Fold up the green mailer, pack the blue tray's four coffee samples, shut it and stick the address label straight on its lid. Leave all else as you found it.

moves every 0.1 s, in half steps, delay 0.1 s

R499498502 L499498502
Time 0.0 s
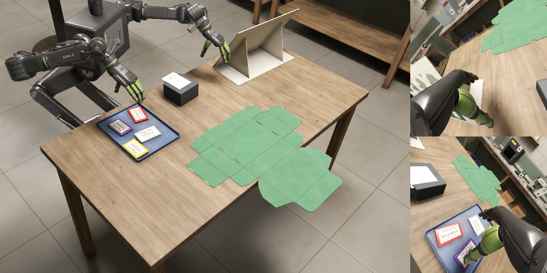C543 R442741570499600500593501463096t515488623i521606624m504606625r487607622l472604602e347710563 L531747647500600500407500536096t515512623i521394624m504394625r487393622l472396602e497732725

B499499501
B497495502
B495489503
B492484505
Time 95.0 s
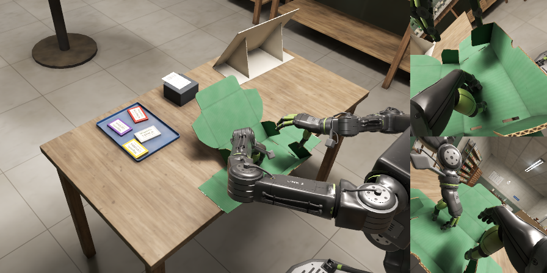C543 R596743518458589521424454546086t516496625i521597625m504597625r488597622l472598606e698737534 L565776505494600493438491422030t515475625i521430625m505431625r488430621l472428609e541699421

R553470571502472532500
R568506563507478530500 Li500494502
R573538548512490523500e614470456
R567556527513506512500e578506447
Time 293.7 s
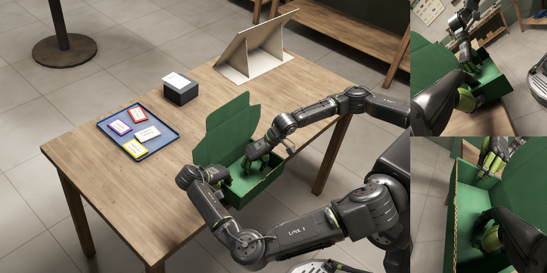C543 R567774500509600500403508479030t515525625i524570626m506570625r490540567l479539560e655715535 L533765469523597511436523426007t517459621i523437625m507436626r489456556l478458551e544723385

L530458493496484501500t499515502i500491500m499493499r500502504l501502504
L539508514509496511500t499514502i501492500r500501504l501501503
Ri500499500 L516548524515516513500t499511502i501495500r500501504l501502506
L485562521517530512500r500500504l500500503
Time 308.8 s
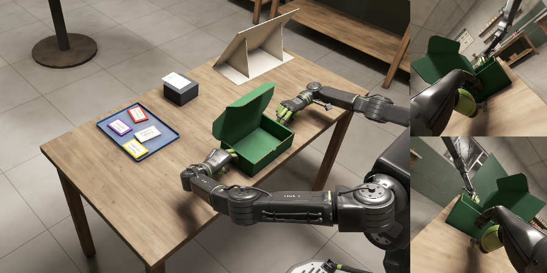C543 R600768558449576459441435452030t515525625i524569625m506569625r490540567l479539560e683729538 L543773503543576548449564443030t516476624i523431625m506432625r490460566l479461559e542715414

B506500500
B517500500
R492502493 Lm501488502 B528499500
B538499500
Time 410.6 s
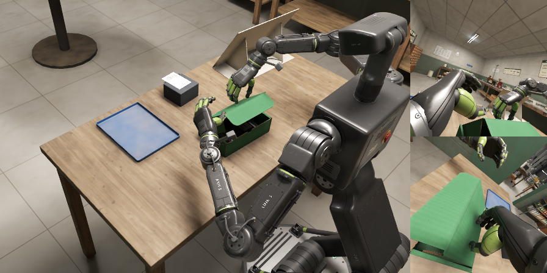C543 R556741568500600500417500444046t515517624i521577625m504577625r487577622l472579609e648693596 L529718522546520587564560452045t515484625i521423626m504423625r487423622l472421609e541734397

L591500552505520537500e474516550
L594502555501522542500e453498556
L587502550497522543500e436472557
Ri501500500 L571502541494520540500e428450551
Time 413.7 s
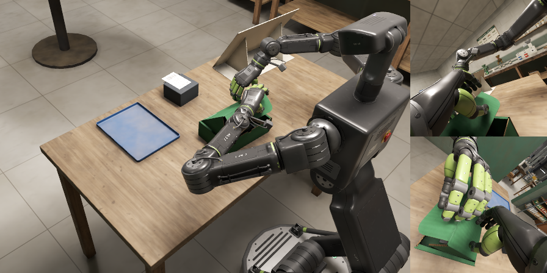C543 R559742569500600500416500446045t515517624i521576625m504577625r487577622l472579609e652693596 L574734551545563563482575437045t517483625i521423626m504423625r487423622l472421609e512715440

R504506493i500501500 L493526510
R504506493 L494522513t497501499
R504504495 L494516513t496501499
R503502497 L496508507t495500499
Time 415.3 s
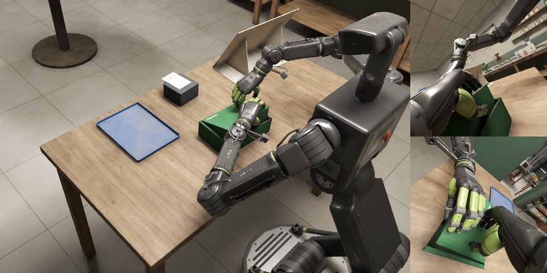C543 R562748566500600500416500446045t515517624i521576625m504577625r487577622l472579609e653696596 L574751552545564562482575437045t514483624i521423626m504423625r487423622l472421609e524736435

R504508495i501501500 L502496494491488508500
R504512495t501500500 L496496492491486510500t497499500
R504512495 L492498491488484511500t497498500
R506508495t501500499i500501499 L493500489483480514500t498497500
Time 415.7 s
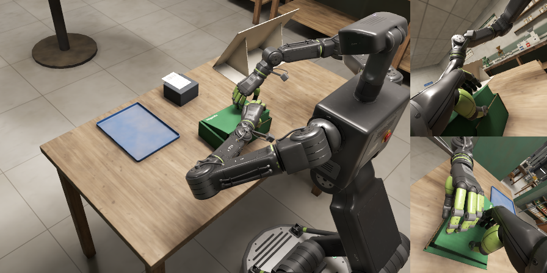C543 R562750565500600500416500446045t515517625i521577626m504577625r487577622l472579609e654697596 L575753551538569561483571431047t514485625i521423626m504423625r487423622l472421609e513719442

L493502487475474519500t498497500e476394570
L495506484469468524500t499497500e487402580
R503502499 L495510482467466525500e500420582
R503508497 L496510480467472519500t502500500e509438572
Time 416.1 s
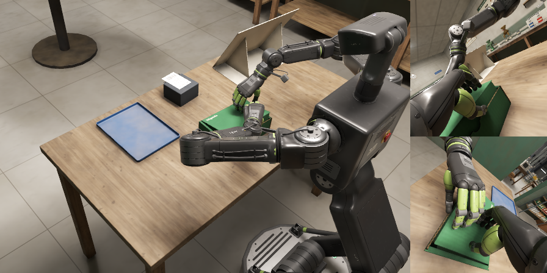C543 R563751565500600500416500446046t515517624i521577625m504577625r487577622l472579609e654697596 L572753549520581556489559420045t512483625i521423626m504423625r487423622l472421609e508699455

R504516495 L495510482470482509500t503501500
R504514495i500500501 L495508484472488504500i500501500
R501508496 L496508486474490502500
R503506499 L499510489477492501500
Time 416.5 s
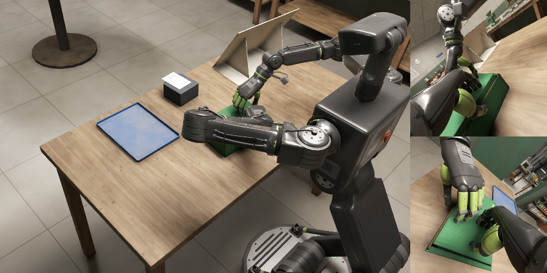C543 R563753565500600500416500446046t515517624i521577625m504577625r487577622l472579609e654698596 L569757544501593536500536407045t515483625i521423626m504423625r487423622l472421609e510688466

R503510499 L502518494479494500500
R501508498500500500500t499500500 L503516499485496500500
Ri500499500 L501508498492498500500
Lm500502500
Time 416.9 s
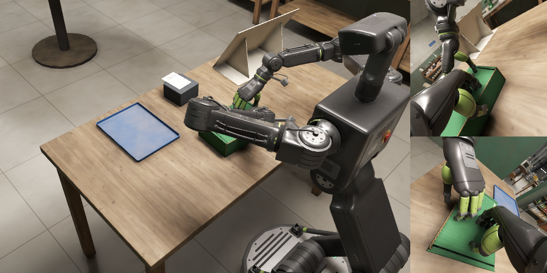C543 R563756564500600500416500446046t516517624i521577626m504577625r487577622l472579609e654699596 L569760543499598522505522403045t515483625i521423626m504422625r487423622l472421609e512684471

hold
hold
Lm499503500
Lm499504500
hold
Lm500504500
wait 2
R501500498 L501506496
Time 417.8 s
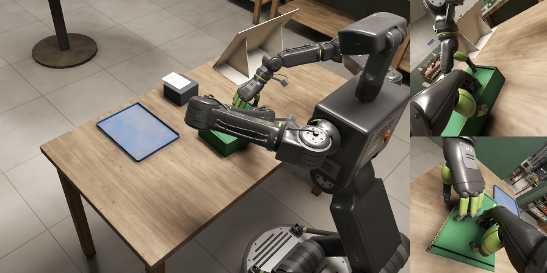C543 R563756564500600500416500446045t515517624i521577626m504577625r487577622l472579609e654699596 L569760543499598521504521402045t515483625i521423626m504422626r487423622l472421609e512683472

R501504498 L501510496
L501514496m500504500
R501502498 L501516496
hold
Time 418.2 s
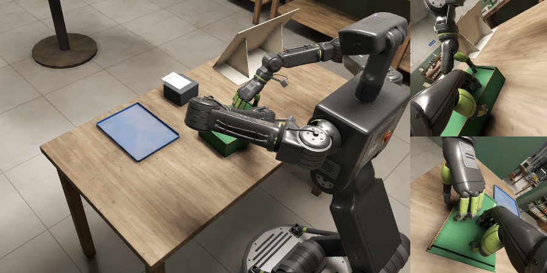C543 R563756564500600500416500446045t515517624i521576626m504577625r487577622l472579609e654700596 L569760543498597522504522403045t515483625i521423626m504423625r487423622l472421609e512684472

hold
R487502488e480494498 L486514483e494498486
R472504475i500501499 L474512471i499500500e486492464
R459504462 L458510462496498499500m500506500e481490446
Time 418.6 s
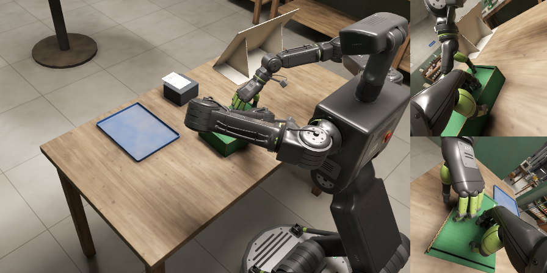C543 R561756563499600500416499446044t515517624i521574625m504576625r487577622l472579609e653699596 L568760542499597523504523403046t515483625i521422626m504421625r487423622l472421609e511684470

R454504454501498498500i500503500 L451510455i499501499
R449502448i500503500m500503501 L445510449m500507500e481512412
R445502447 L443510447496496499500m499507500e484524398
R442502444m500504501 L440510443i501500500e492522393
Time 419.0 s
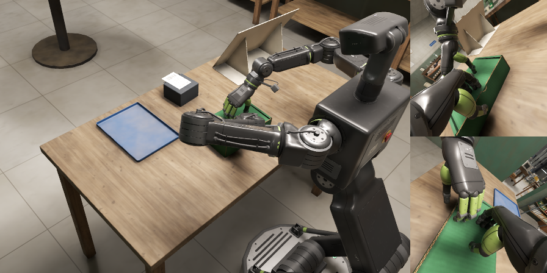C543 R551756554500600500416500445045t515516624i521577625m504575625r487577622l472579609e642699593 L558760533498597523504523403045t515483625i520424625m505421625r487423622l472421609e507684456

R440502443500498500500t500502500i500501500 L438510443m499508500e499514391
R440502443i500501501m500505501 L438510443e508512389
R440502443i500499501 L438510443m499507500e516512394
R442502444m500505502 L440510443496496499500e520506402
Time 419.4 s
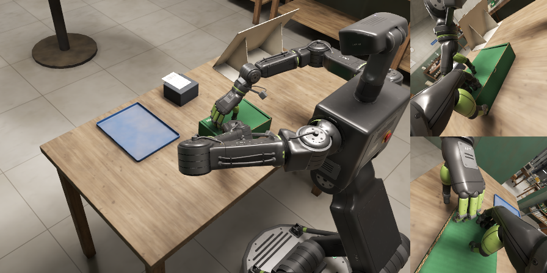C543 R539756543500600500417500445045t515517624i521577625m504576625r487577622l472579609e627700587 L546760522498597522505522403044t515483625i521424625m505423625r487423622l472421609e507687432

R445502447 L441510446e525504414
R449502450t500499500 L447510450m499505500e527504427
R453502456500498500500 L451510455e526502437
R461504463 L458510462e524504449
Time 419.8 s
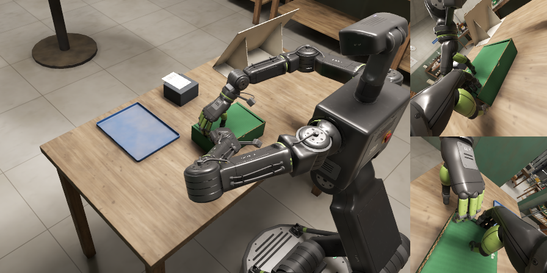C543 R527756532500600500417500445044t515517624i521575625m504577625r487577622l472579609e615700578 L534760511498597522506522403043t515483625i521424625m504425625r487423621l472421609e513688412

R468504469i500503500m499503501 L464510468m500504501r500499500
R483502480 L479510479496496499500m500503501
Lm500502501
Rm500502500
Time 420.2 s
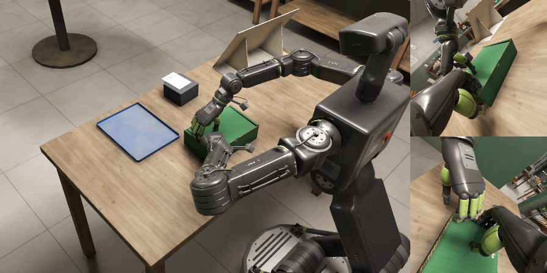C543 R521756527500600500417500444045t515517624i521576625m504578626r487577622l472579609e608701572 L528760506499597523507523403043t515483625i521424625m504425625r487422621l472421609e517688403

Ri500503500
R503498499t500505500i500496500m500501500r500495500l500495500 L497506491497498497500m500501501
R501474498m501500500 L487484469500492492500m500500501
R502448501502502501500i500495500r500495500l500495500 L476458450509484490500
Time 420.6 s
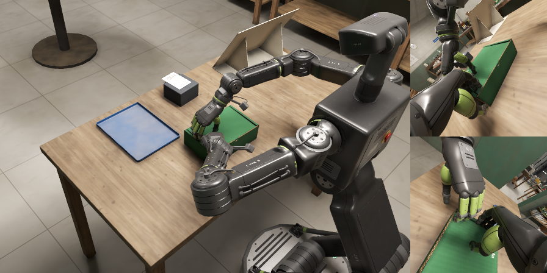C543 R521756527500600500417500444043t515519624i521575625m504579626r487575622l472577609e608701572 L528760505500598522508522403044t515483625i521424625m504424626r487422621l472421609e517688402

R505440510502510507500t500504500i500495500m500499500r500495500l500495500 L468442456523482499500m499501499
R512452523500520513500 L464446474531482510500m500498499
R512470529500524515500t500503500r500498500l500498500e526476529 L467456492526492512500
R509486530502524515500t500504500i500498500m500498500 L469466505514502509500
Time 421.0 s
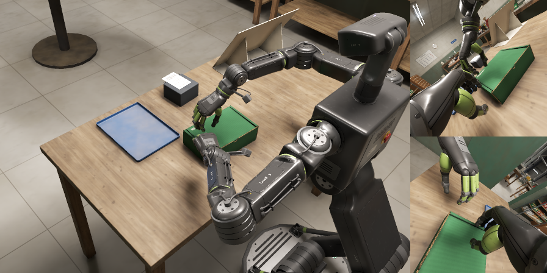C543 R521746529496600501413496450036t515523624i521569625m504578626r487569622l472571609e611695576 L520750497496593536519536409043t515483625i521424625m503425625r487422621l472421609e530690386

R507494525502524515500t501515496i500492498m500494499 L468472509509506505500
R507492525500526515500t500501500i501500500m500495500 L470472507509508505500
R511490533500534519500i500502501m500495500e511502512 L482480503507504504500e497480503
R516490543502544526500i500504501m500496500e535530522 L496490501
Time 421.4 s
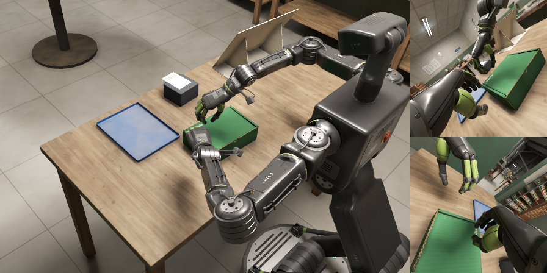C543 R522744537484599504405485471024t515530623i521566625m504573625r487569622l473571609e617693581 L512743499493589546514546412044t515483625i521424625m504423625r487422621l472421609e531689385

R519488548502548532500m500496500e538554518
R517490552501552532500 L504498501
R513484552501552532500
R513488552502552532500
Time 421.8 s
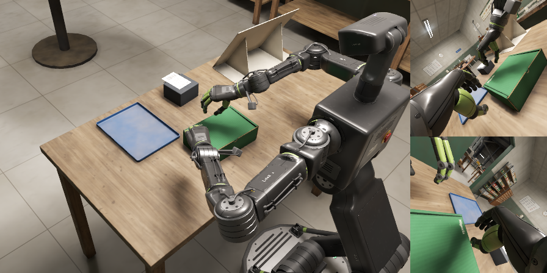C543 R525741548465593515407464506028t515526624i521568625m504568625r487569622l473571609e625701585 L512742499493588546514547413044t515483625i521424625m504423625r487422621l472421609e531687385

R512488550503552530500e506550487
R514490550503552530500e497544482
R514488550503552530500e492542479
R512490550503552530500e485540474
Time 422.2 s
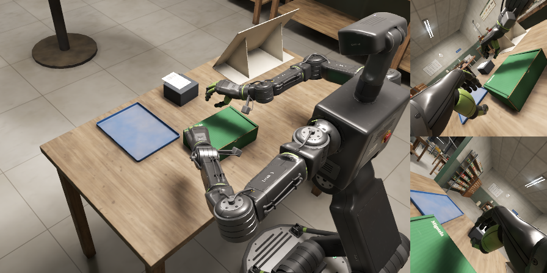C543 R527739559454583532426444538028t515526624i521568625m504568625r487569622l473571609e627712583 L512743499493588546514547413044t515483625i521424625m504423625r487422621l472421609e531687385

R508492534502536521500
hold
hold
hold
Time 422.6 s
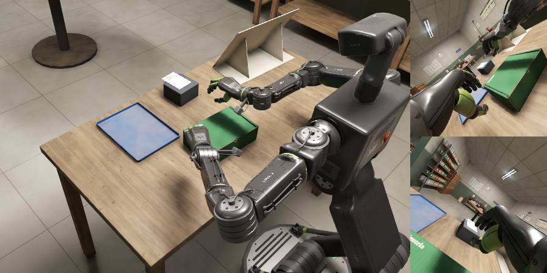C543 R527737565451577542443436551028t515526624i521568625m504568625r487569622l473571609e626718580 L512743499493588546514547413044t515483625i521424625m504423625r487422621l472421609e531688385

hold
hold
R504500501 L504498501
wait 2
R504498501
hold
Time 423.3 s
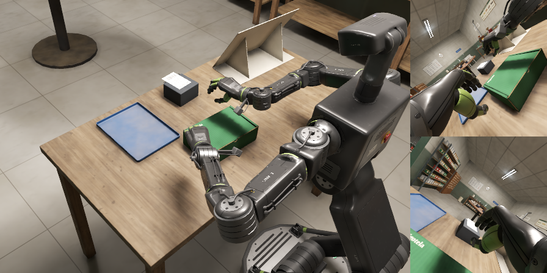C543 R528737566452577542442436551028t515526624i521568625m504568625r487569622l473571609e626718580 L512743499493588546514547413044t515483625i521424625m504423625r487422621l472421609e531688385

hold
B499502499
L504498501 B498505497
B496509494
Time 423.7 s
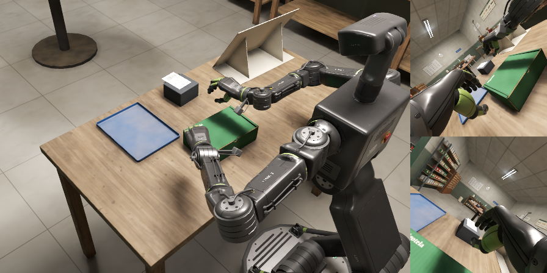C543 R528738566452577542443436551028t515526624i521568625m504568625r487569622l473571609e626718580 L512743499493588546514547413044t515483625i521424625m504423625r487422621l472421609e531688385

B493514492
B491519490
B489523487
B488526484
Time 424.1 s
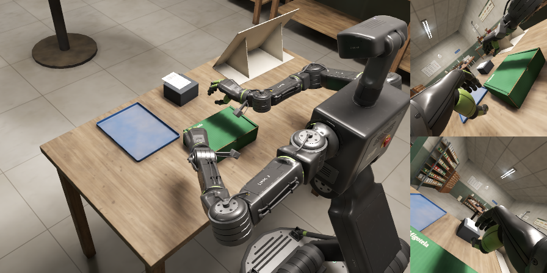C543 R528738563452577543443436552028t515526624i521568625m504568625r487569622l473571609e626718574 L511743497494588546512547412044t515483625i521424625m504423625r487422621l472421609e527688381

B486530482
B484534480
B483538478
B482541476
